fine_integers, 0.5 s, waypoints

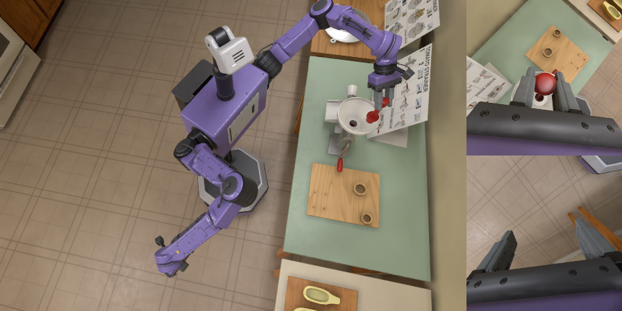R 248 -568 168, 0 0 -100, 0 100 0, 94. L 531 298 448, 49 -31 -82, -54 -84 0, 30. Base. Camera 486 -447 1378, -27 27 -93, 79 61 -5
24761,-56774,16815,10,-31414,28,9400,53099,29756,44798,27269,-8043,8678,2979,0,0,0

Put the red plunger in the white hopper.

24780,-56784,16808,16,-31414,44,9400,48738,31120,37835,27204,-8286,8515,49,4,0,0
